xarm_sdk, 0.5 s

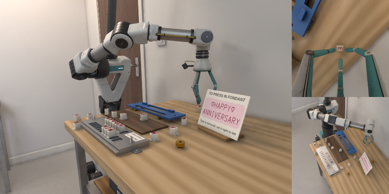R 627 233 55, 0 0 -100, -14 99 0, 39, tips 0 -26 199, 22 13 200, -22 13 199. Camera 1302 -502 268, -84 52 -19, 53 85 -4
arm.set_servo_cartesian([626.7, 232.6, 55.1, 179.8, 0.1, -171.9])
arm.set_gripper_position(189)
arm.move_thumb(0.0, -25.8, 199.4)
arm.move_index(22.4, 13.3, 199.6)
arm.move_middle(-22.0, 13.1, 199.0)

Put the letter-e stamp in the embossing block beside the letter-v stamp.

arm.set_servo_cartesian([627.9, 231.9, 27.2, 179.8, 0.1, -171.8])
arm.move_thumb(0.0, -26.0, 199.3)
arm.move_index(22.1, 13.7, 199.1)
arm.move_middle(-21.5, 12.7, 199.0)
